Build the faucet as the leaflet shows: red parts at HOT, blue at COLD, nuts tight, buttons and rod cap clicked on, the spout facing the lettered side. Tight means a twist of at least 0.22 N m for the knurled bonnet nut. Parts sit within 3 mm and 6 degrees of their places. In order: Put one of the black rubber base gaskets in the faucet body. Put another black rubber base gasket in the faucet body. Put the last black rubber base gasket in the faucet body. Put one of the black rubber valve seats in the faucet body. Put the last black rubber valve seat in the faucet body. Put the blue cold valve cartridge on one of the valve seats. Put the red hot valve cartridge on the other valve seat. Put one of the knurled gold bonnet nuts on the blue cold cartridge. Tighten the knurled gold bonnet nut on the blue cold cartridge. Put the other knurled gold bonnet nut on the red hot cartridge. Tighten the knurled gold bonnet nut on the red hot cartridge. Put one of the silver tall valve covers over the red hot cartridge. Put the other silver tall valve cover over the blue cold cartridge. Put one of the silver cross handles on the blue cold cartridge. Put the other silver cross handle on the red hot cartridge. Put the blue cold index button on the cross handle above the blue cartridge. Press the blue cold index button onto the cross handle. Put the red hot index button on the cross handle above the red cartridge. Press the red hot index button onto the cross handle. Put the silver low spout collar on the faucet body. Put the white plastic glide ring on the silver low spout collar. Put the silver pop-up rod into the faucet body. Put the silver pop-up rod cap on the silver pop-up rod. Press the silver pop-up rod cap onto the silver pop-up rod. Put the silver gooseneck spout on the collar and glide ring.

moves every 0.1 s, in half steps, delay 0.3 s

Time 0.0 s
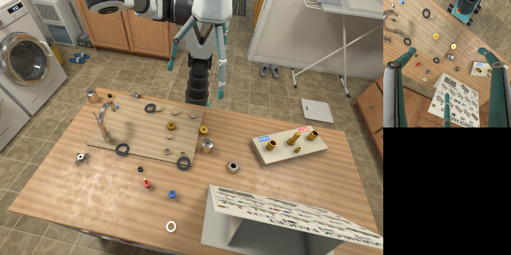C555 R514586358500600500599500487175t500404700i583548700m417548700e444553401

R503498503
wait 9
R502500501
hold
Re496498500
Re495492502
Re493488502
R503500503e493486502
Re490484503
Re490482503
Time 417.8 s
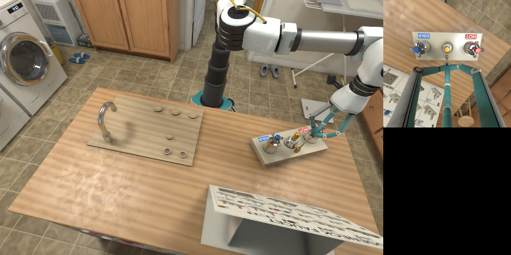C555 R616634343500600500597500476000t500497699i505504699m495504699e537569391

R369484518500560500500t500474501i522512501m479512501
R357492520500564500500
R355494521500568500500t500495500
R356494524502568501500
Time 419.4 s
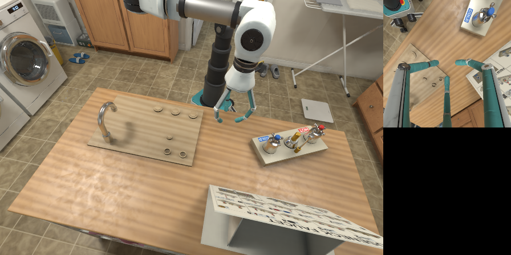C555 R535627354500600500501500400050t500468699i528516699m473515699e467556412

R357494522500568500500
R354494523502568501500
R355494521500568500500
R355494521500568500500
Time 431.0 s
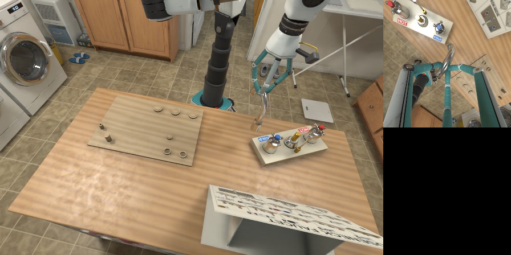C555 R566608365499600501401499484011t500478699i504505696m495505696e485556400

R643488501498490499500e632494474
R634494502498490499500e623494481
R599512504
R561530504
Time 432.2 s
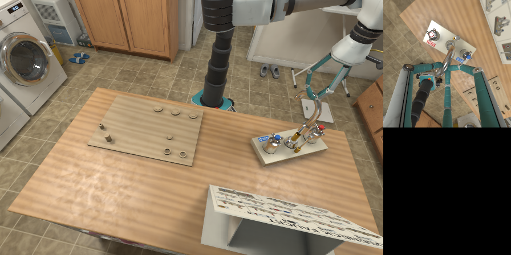C555 R609611364499600500404499474011t500479699i504505697m494505697e524556390

hold
hold
R499496504
R495496507
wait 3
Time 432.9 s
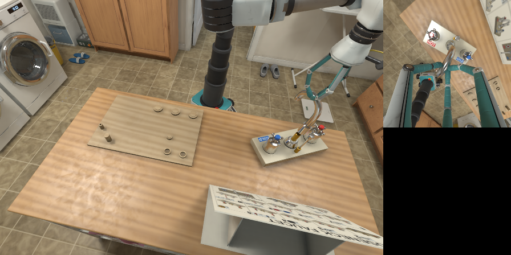C555 R609611364499600500404499474011t500479699i504505697m494505697e523556390

hold
R496502505496498505500
R492508505495496507500
R492510505495496507500
hold
R499502504
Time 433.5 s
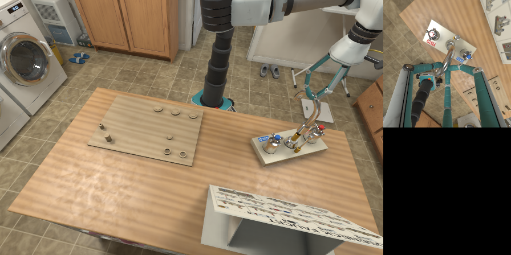C555 R609611365498600500404499473011t500479699i504505697m494505697e523556390

hold
hold
hold
hold
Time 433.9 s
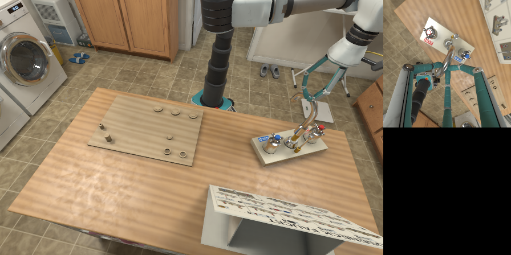C555 R607613365495600498404495472011t500479699i504505697m494505697e523557390

R501496503
R504498501
R504498500
R504500500
R502504501
R501506503
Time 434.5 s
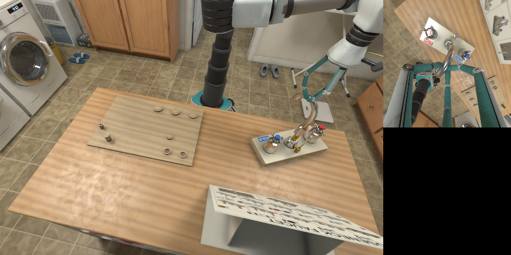C555 R608614365495600498404495472011t500479699i504505697m494505697e523557390

hold
R499500504
hold
hold
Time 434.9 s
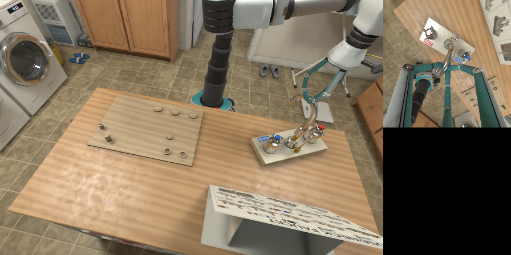C555 R608615364495600498404495472011t500479699i504505697m494505697e524557390

R500496504
hold
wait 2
R499514504
R499530504
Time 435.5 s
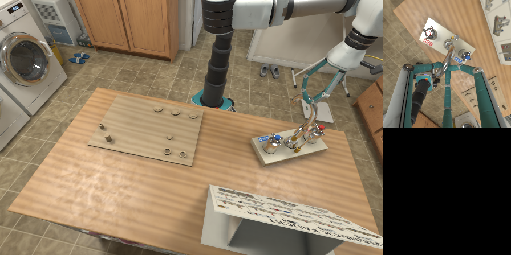C555 R608615364495600498404495472011t500479699i504505697m494505697e524557390

R499544504
R499542502
R500530504
hold
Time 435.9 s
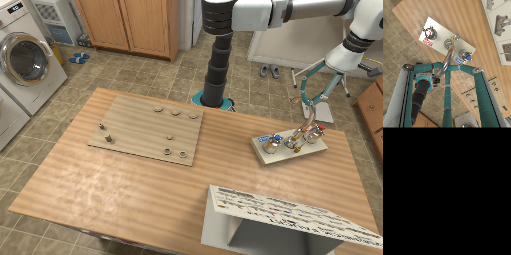C555 R608618364495600498404495472011t500479699i504505697m494505697e524558390

hold
Rm510473490
hold
hold
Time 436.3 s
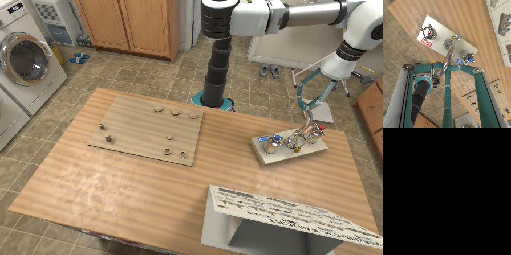C555 R608624364495600498404495472011t500479699i504505697m494505697e523561390

R499498502t500522492i493490495m507490496
Rt500499500i499500500m500500501
Ri501500500m499500500
Rt500498500i502500500m498500500
Rt500499500i503500500m498500500
Rt500499500i503501500m497501500
Rt500492500i515506501m485507501
Rt500490500i516507502m485507501
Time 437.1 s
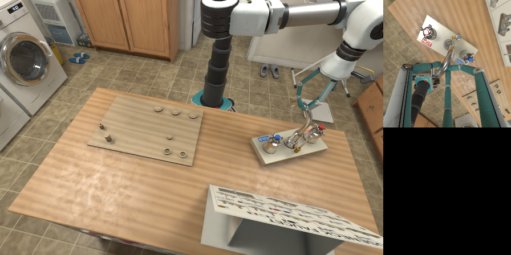C555 R608624364496600498404495472016t500476699i505507697m493507697e523561390

Rt500493501m488505502
Rt500500501i506502501m495502501
R500494504t500504500i503501501
R500492504t500505500
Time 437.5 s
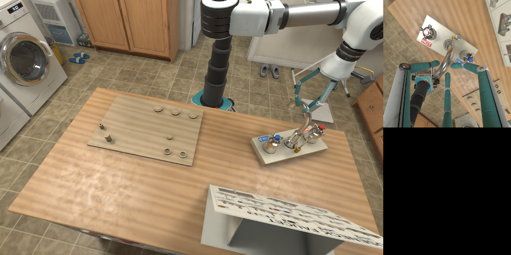C555 R608624364496600498404495472038t500468699i518512698m481512698e523561390

R500490504
Rm499500500
hold
hold
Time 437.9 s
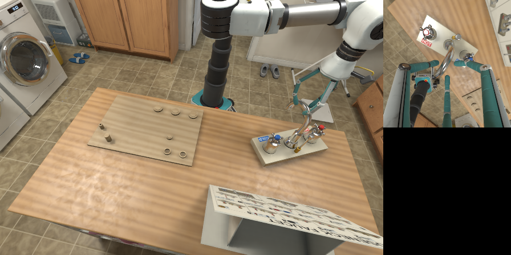C555 R608624364496600498404495472045t500470699i524514699m476514699e523561390

hold
R499476504t500495500i505502500m495503500
R496454505t500489500i510505500m490505500e503478499
R482436513t500484500i514508500m486508500
R461438524t500483500i515509500m485509500
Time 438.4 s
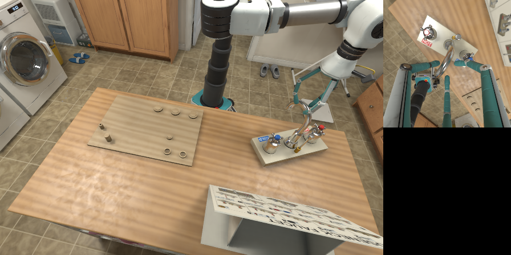C555 R608623364496600498404495472044t500471700i524514700m476514699e523561390

R430452537t500488500i511507500m489507500
R407470548i507504500
R393482555
R395488556m499500500
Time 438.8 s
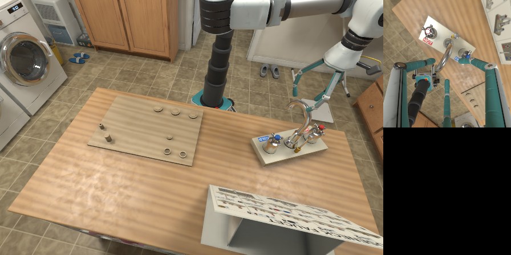C555 R606615365496600498404495472076t500455700i538522700m462522699e521557390

R410490551
R431490540
R458494527
R480496514
